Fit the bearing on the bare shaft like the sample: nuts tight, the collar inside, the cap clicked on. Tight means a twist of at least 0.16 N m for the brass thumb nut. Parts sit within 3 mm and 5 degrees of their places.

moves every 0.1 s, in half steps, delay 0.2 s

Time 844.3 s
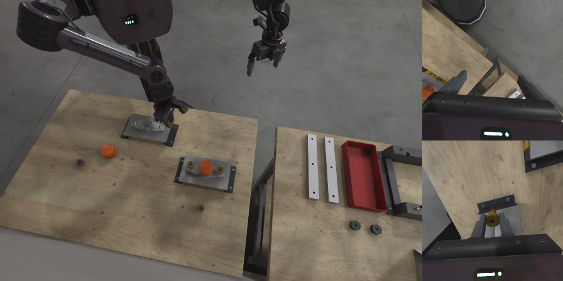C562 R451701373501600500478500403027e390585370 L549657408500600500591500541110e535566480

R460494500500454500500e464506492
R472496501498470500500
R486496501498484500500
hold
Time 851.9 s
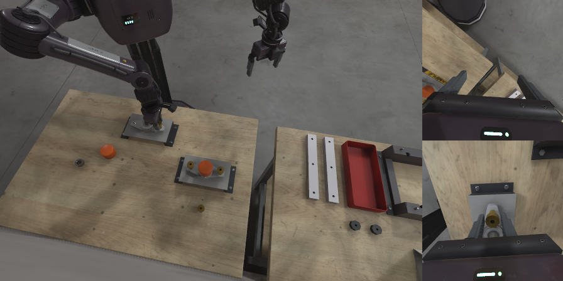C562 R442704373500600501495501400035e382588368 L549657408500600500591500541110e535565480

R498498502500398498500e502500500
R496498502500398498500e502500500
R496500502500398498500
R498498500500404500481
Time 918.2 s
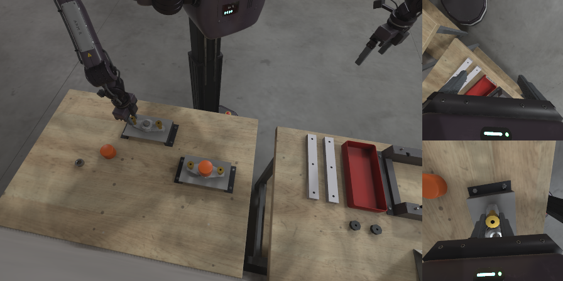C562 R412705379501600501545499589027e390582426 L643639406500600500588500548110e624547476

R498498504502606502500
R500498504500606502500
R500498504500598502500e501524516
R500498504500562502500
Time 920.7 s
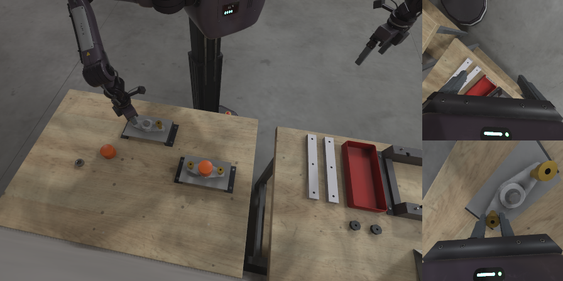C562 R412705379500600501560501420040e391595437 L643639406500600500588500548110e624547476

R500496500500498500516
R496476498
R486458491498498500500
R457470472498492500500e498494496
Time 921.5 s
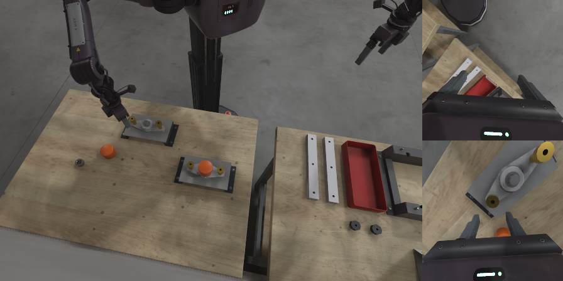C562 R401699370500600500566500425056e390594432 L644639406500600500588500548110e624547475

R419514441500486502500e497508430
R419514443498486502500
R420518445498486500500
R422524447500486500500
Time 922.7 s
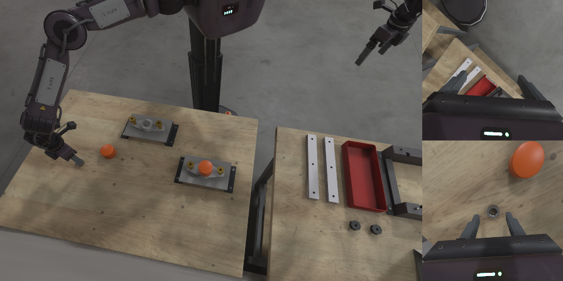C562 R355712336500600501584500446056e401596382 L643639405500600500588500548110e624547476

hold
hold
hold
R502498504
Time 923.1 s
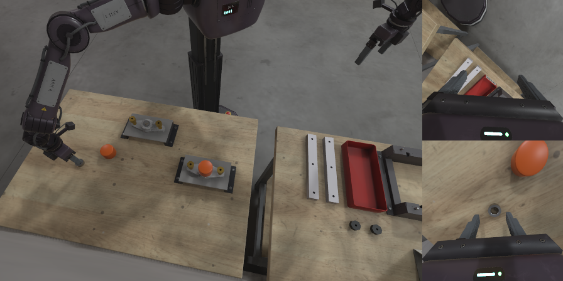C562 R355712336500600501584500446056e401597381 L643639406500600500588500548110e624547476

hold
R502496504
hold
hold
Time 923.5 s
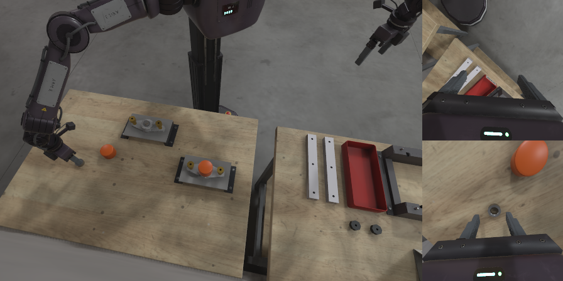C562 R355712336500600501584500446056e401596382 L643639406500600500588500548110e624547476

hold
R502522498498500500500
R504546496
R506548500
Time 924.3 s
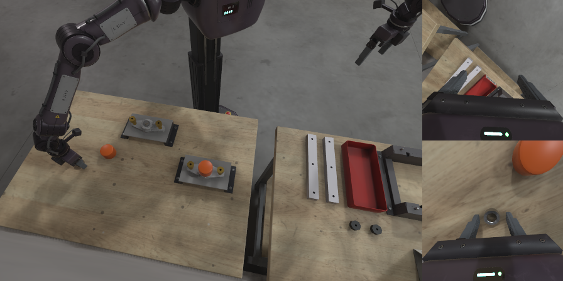C562 R356723335500600500585500447056e405605378 L643639405500600500588500548110e624547476

R500496502500500500460
R500498502500500500490
R500498502500500500490
R502498502500500500490
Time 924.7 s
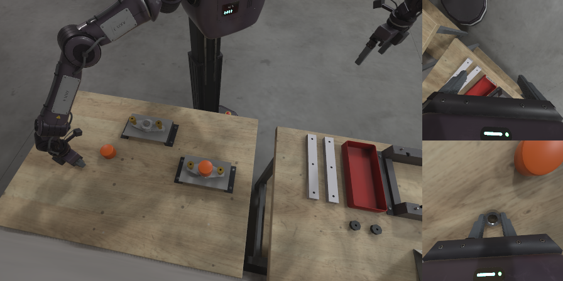C562 R356723335500600500584500446033e405605378 L643639406500600500588500548110e624547476

hold
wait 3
R504472506
R515446511498500500500
R541442528498496500500
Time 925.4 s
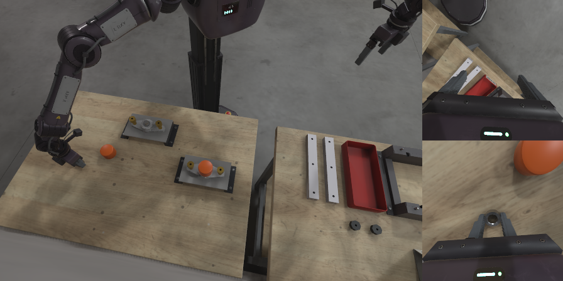C562 R356722335500600500585500447033e404602378 L643639406500600500588500548110e624547476

R572450545502490498500e455438576
R586452550502486498500e465446578
R584454550502486500500e475448571
R588462548500488500500
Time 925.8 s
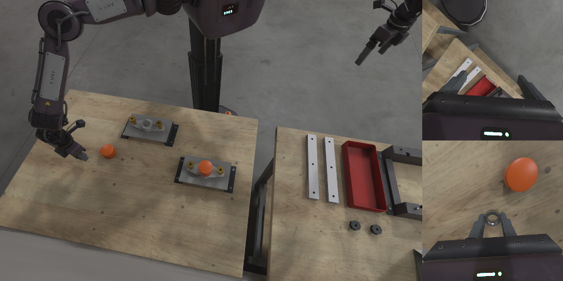C562 R367711342500600499587500451033e394588395 L643639406500600500588500548110e624547476

R588468550500488500500
R588472550500488498500
R588472550500488498500
R588470552500488500500
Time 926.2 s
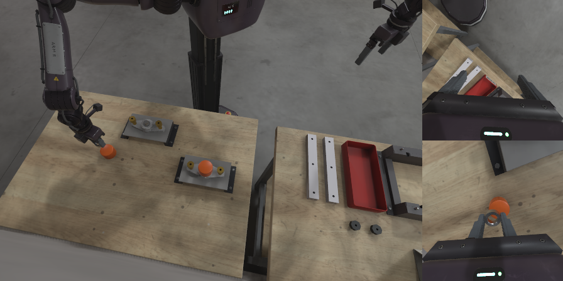C562 R384703351499600499591500459033e392581405 L643639406500600500588500548110e624547476

R588472552502488500500e499484534
R588476552502488498500e499490530
R588484552500488498500
R584500548500488500500
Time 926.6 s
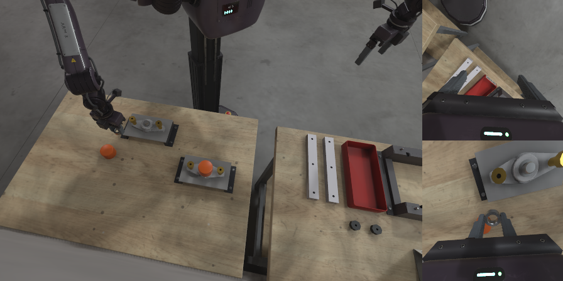C562 R406697364500600499595500469033e391575417 L643639406500600500588500548110e624547476

R576512545500490500500
R558514534500492498500
R537512520
R517506511500498500500
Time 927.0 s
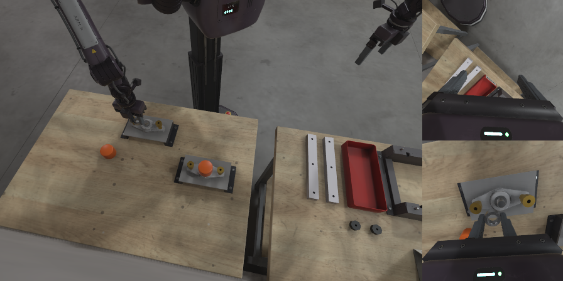C562 R424697374500600499597500477033e391574415 L643639406500600500588500548110e624547476

hold
R500500504
hold
hold
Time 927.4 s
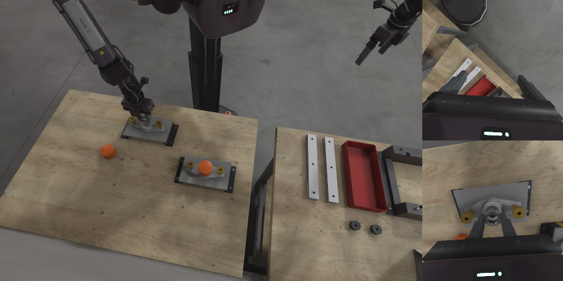C562 R427699376500600499598500478033e391575414 L643639406500600500588500548110e624547476

R498502502
R498508500
R498510500
R498508502502500500500
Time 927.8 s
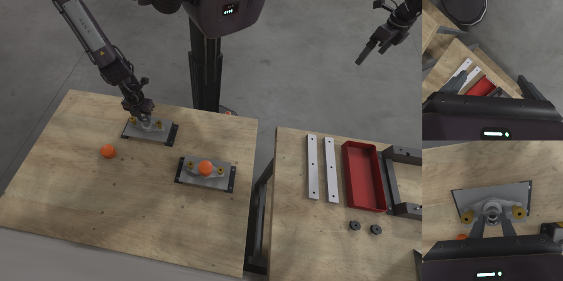C562 R427700376500600499598500478033e391575413 L643639406500600500588500548110e624547476

R500508502
R500508502
R500510502
R500510502
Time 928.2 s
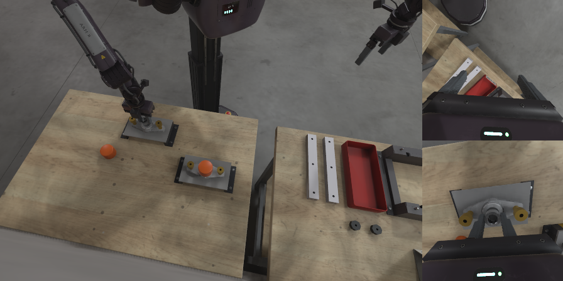C562 R427702376500600500598500478033e391577411 L643639406500600500588500548110e624547476

R500508504
R500508504
R500510502
R500508502
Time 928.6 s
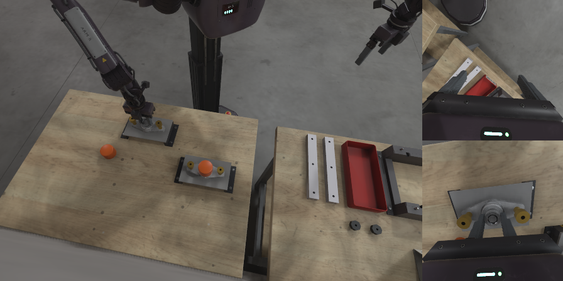C562 R427704376500600500598500478033e391577410 L643639406500600500588500548110e624547476

R500504504
hold
hold
R500498502
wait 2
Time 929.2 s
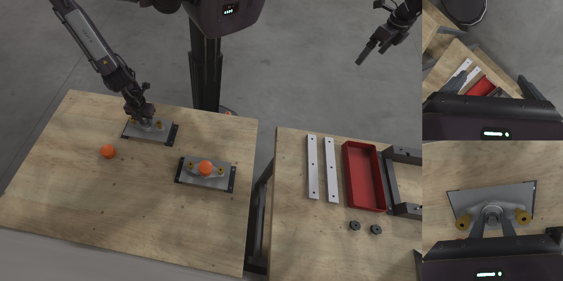C562 R427705376500600500598500478033e391578408 L643639406500600500588500548110e624547476

hold
R500500502500500500515
R500500502500500500513
hold
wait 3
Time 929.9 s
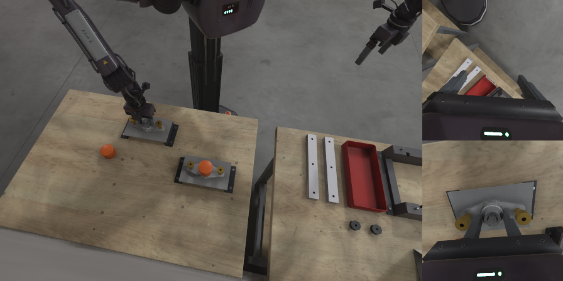C562 R427705376500600501598500478046e391578408 L643639406500600500588500548110e624547476

R498488502498500500534
R496462500
R480450491500498498500
R447464470500494498500
R422486451500490500500
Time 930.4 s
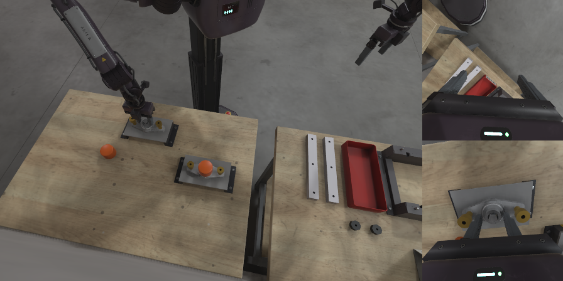C562 R426700375500600500598500479046e391575414 L643639406500600500588500548110e624547476

R413508444500488500500
R411522442500490500500e499520472
R411524444500490500500
R414524448500490500500
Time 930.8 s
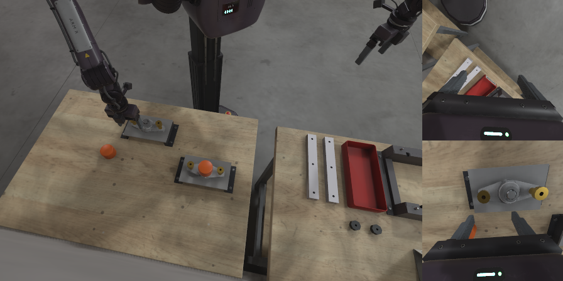C562 R409699364501600500599499486080e391575412 L643639406500600500588500548110e624547476

R418522452498490502500
R430518457498492502500
R449514468500494500500
R469508481
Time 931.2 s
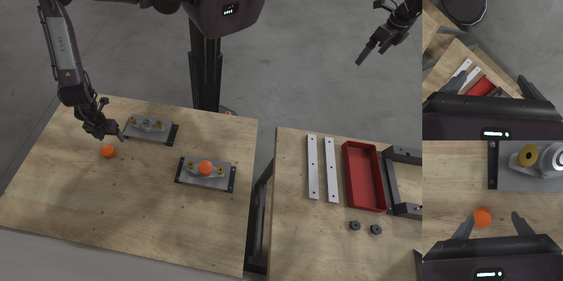C562 R390704352501600500600499494080e392580402 L643639405500600500588500548110e624547476

R488502495498498502500
R498498502498500502500
hold
hold
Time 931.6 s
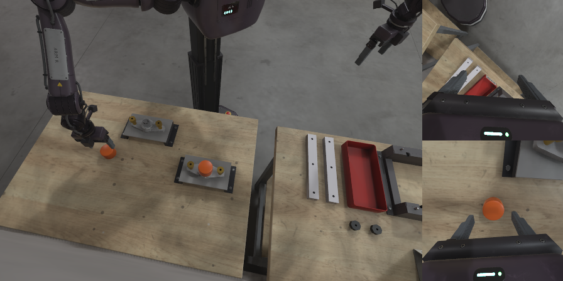C562 R385706347501600500600499496080e393582400 L643639405500600500588500548110e624547476

R502518502
R502538500
R504548500
R502546502500500502500
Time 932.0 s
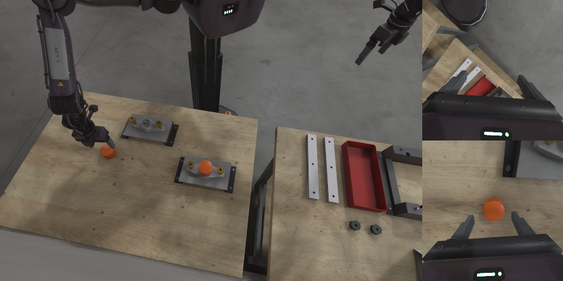C562 R385709348500600500600500496080e394584397 L643639406500600500588500548110e624547476

R500538504
R500526504500500500460
R500514504500500500460
R502504502498500500460
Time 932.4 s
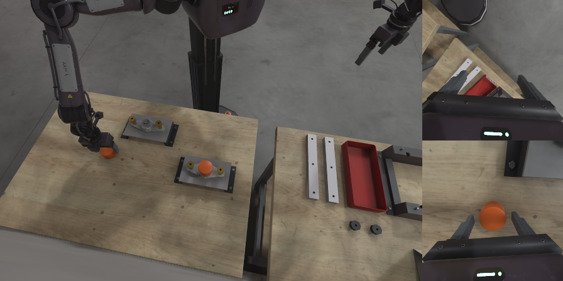C562 R385719347500600500600500496080e396588391 L643639405500600500588500548110e624547476

hold
R500498502500500500460
R500498502500500500490
R500498502500500500490
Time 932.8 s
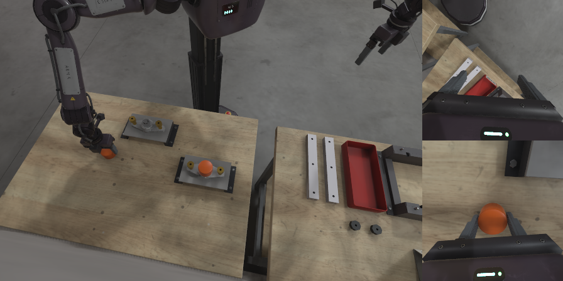C562 R385720347500600500600500496057e396589391 L643639406500600500588500548110e624547476

R500498502500500500490
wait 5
R504474506
R510448510500498502500
R533438525500488500500
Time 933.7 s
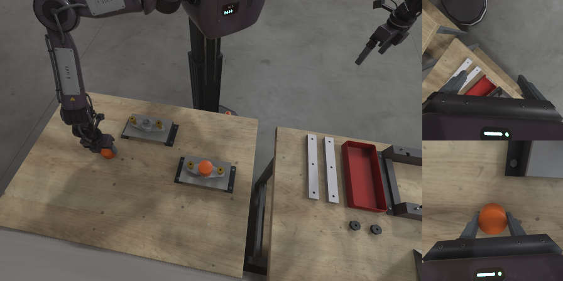C562 R385720348500600500600500496057e395588392 L643639406500600500588500548110e624547476

R556438540500480500500e486462555
R564438545500478500500e489466559
R568438545500476500500
R568440547502476500500
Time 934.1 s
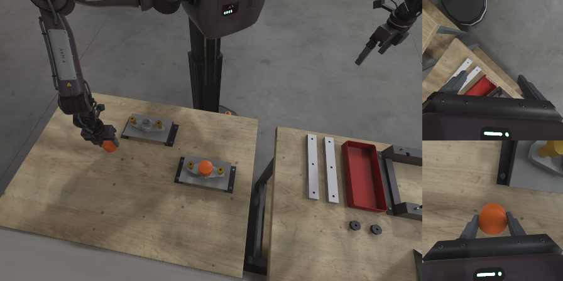C562 R394706353499600500600501506057e392579405 L643639406500600500588500548110e624547476

R568446547502476498500
R572460549500474498500
R576478553500472500500
R572500553500474500500
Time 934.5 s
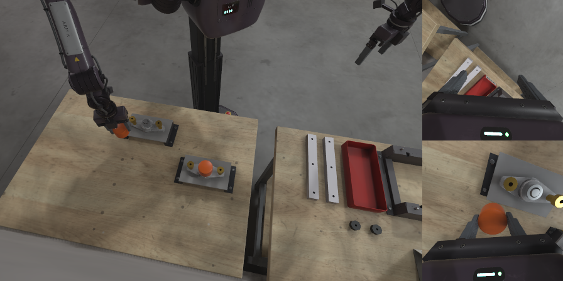C562 R409694363500600500597501525057e392571415 L643639406500600500588500548110e624547476

R566516545500478498500e500510490
R550518534502482498500
R531514521500488500500
R515508511
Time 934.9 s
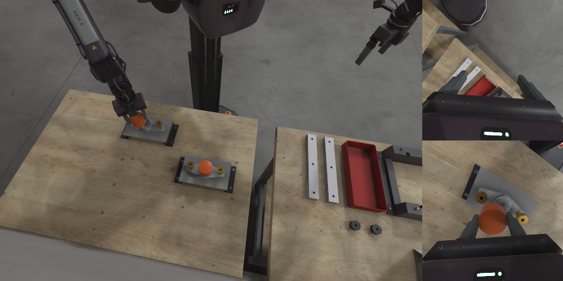C562 R425695374500600500590500543057e392571414 L643639406500600500588500548110e624547476

hold
hold
R498498504
hold
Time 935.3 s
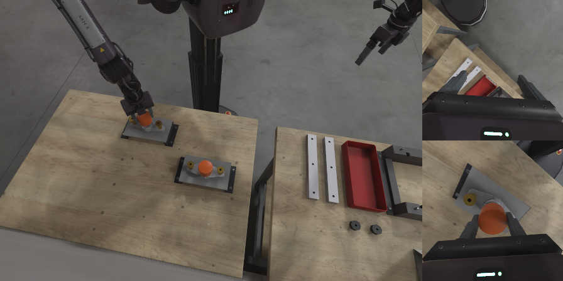C562 R427696376499600500589501546057e392571413 L643639406500600500588500548110e624547476

R500502502
R498506502502500500500
R498508502
R498510502
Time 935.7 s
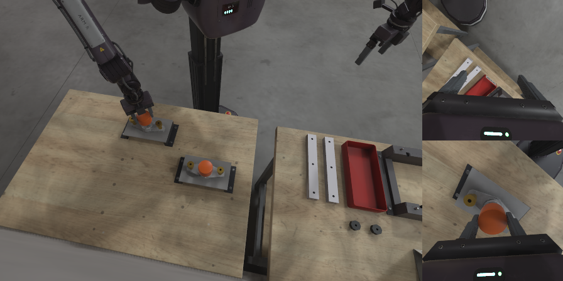C562 R427696376500600500589501546057e392572412 L643639406500600500588500548110e624547476

R498510502
R500510502500500498500
R500510502
R500510502
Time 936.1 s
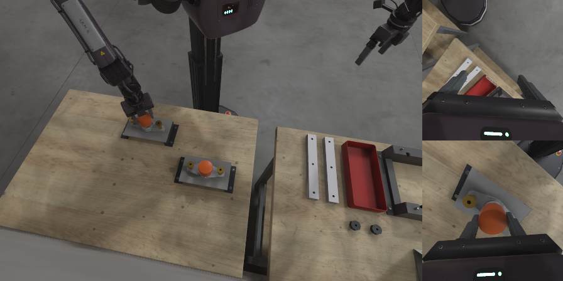C562 R427699376500600501589500546057e392573411 L643639406500600500588500548110e624547476

R500510502
R500510502
R500508502
R500508502
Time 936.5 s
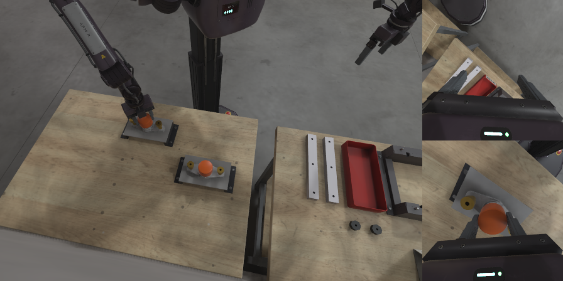C562 R427702376500600501589499546057e392574409 L643639406500600500588500548110e624547476

R500510502
R500510502
R500510502
R498510502
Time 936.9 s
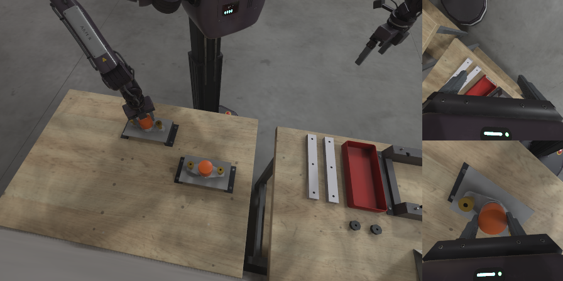C562 R427704376500600501589499546057e392575407 L643639406500600500588500548110e624547476

R498510502
R498512502
R498514502
hold
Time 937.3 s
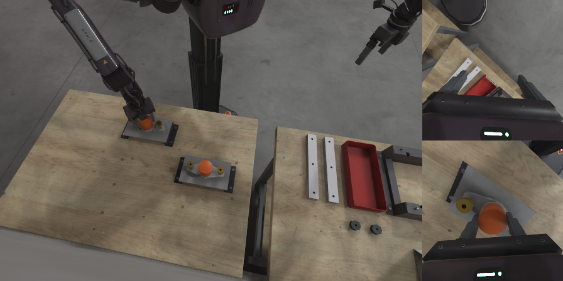C562 R427705376500600500589500546057e392576406 L644639406500600500588500548110e624547476

hold
hold
R498508502
R498502502
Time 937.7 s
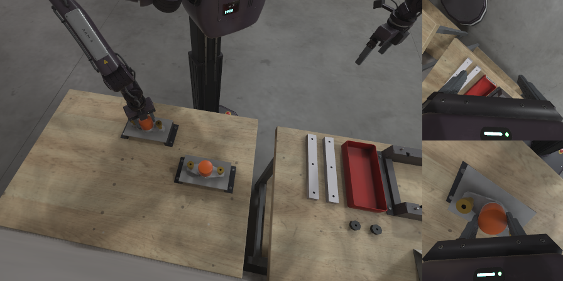C562 R427705376500600500589500546057e392576406 L644639406500600500588500548110e624547475

R498498502
R500496502
hold
R500496502
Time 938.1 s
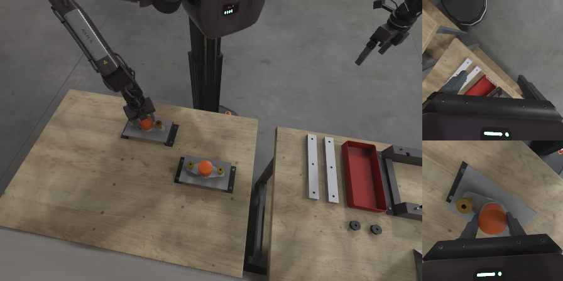C562 R427705376500600501589499546057e392576406 L643639405500600500588500548110e624547476

hold
hold
R500498502
hold
hold
hold
R500498502500500500514
R500498502500500500513
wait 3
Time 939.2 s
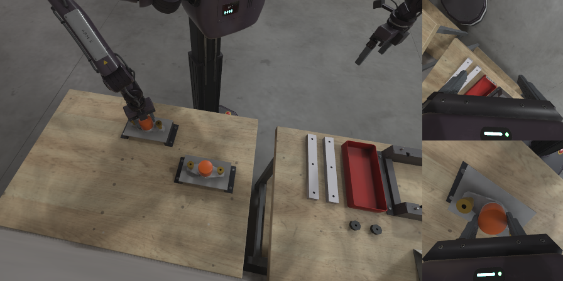C562 R427705376500600501589500546057e392576406 L643639406500600500588500548110e624547476

hold
hold
R500482502
R498458502
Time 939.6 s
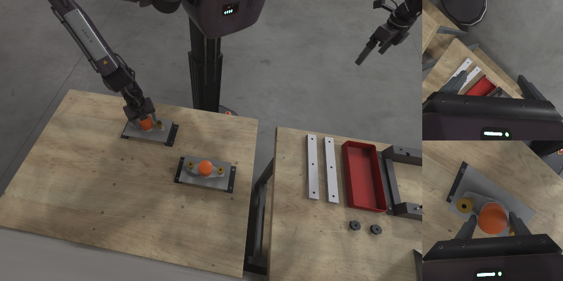C562 R427705376500600501589499546070e392576406 L643639406500600500588500548110e624547476

R498434504
R500418504
R500418504
R500426504e506476552
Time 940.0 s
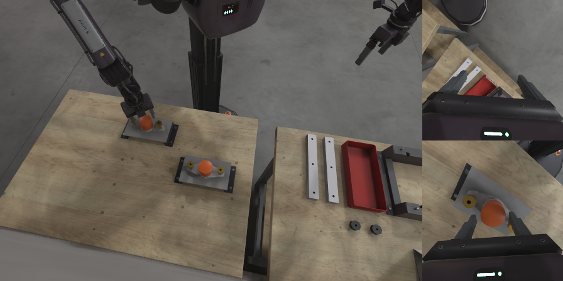C562 R427694376500600501589499546070e393569416 L643639406500600500588500548110e624547476

R500444502
R500462500
R500480500
hold
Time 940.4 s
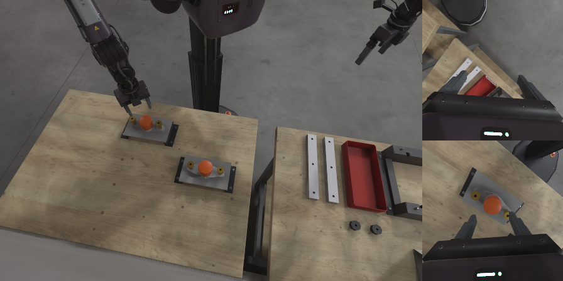C562 R427680376500600501589500546070e394564425 L644639406500600500588500548110e624547476

hold
hold
hold
hold
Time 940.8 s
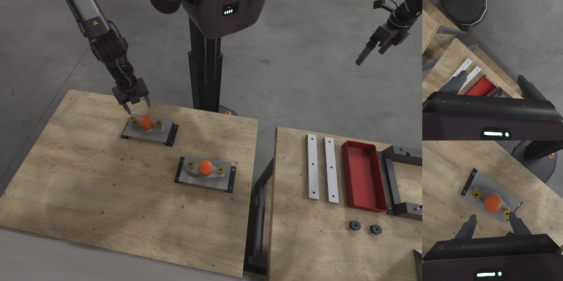C562 R427678376500600501589499546070e394564425 L643639406500600500588500548110e624547476

hold
R498500502
hold
hold
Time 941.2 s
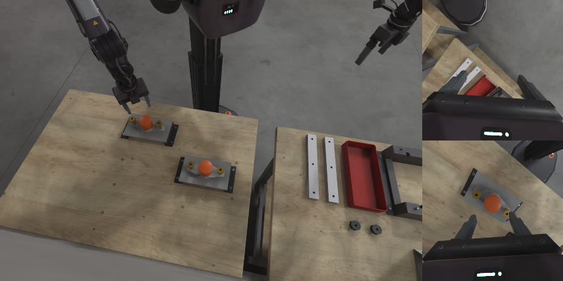C562 R427678376500600501589499546070e394564425 L643639406500600500588500548110e624547476

hold
hold
hold
hold
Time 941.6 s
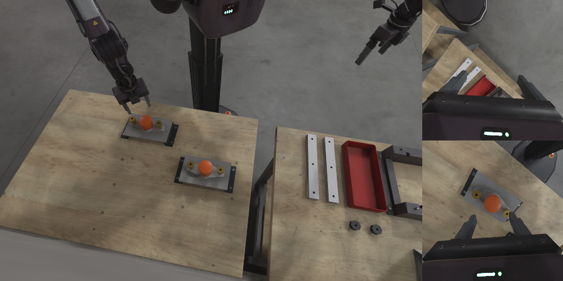C562 R427678376500600501589499546070e394564425 L643639406500600500588500548110e624547476

done
